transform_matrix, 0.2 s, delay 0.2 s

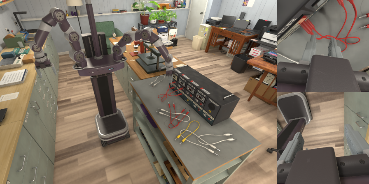R 150 -435 299, 0 0 -100, 0 -100 0, 94. L 423 559 148, 16 15 -97, 68 -74 -1, 30. Base. Camera 1335 -154 889, -73 31 -62, 39 92 0
right matrix: 1.000 0.000 -0.002 0.150 0.000 -1.000 0.000 -0.435 -0.002 0.000 -1.000 0.299; gripper: 0.094
left matrix: 0.719 0.677 0.161 0.423 0.659 -0.736 0.155 0.559 0.223 -0.005 -0.975 0.148; gripper: 0.030
base: 0.000 0.000 0.000

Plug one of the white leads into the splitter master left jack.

right matrix: 1.000 0.000 -0.001 0.150 0.000 -1.000 0.000 -0.434 -0.001 0.000 -1.000 0.300
left matrix: 0.933 0.301 0.198 0.373 0.294 -0.954 0.061 0.546 0.207 0.001 -0.978 0.147
